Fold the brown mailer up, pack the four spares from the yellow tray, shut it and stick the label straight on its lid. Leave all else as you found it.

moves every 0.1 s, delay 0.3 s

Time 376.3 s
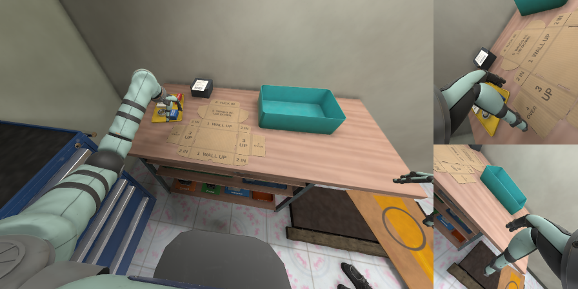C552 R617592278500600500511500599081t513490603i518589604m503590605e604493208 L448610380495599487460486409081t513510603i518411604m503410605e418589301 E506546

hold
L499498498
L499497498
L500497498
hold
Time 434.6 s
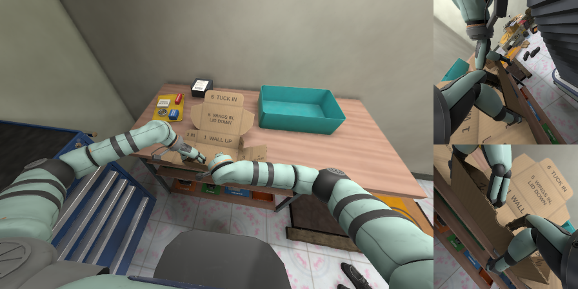C552 R500638326500600501502499600081t513494603i518588605m503590605e573593288 L473634329503600496401504511046t508492605i517434606m504431604e394582291 E506546

Lt506503501i501493501m500495501
Rm499492502 Lt506504501i501493501m500496501
Lt505499500i501500500m500506500
Lt505504501i500496500m500498500
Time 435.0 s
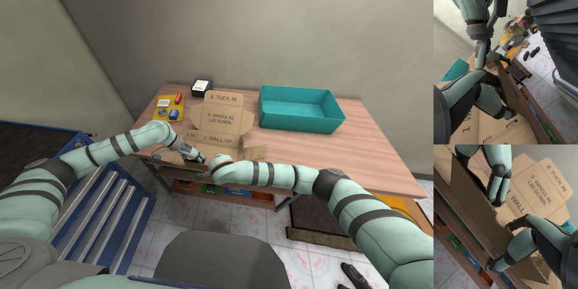C552 R500638326500600501502499600081t513494603i518588605m503590605e573593288 L473634329503600496401504511040t507486604i517435605m504430605e394582291 E506546

Lt505495499i500506499m500510499
Lt505496500i500505500m500508500
L500500499t505497500
Rm499491503 Lt505505501i501494500m500498500
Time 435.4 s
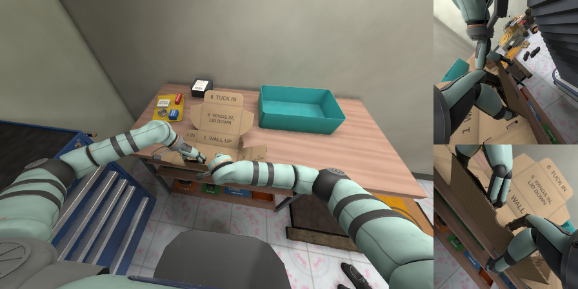C552 R499638326500600501502499600081t514494603i518588605m504590605e573592288 L473634329503600496401504511045t508488604i517432606m504429605e393582291 E506546

Lt505508501i501490500m500490500
hold
Lt505505500
Lm500497500
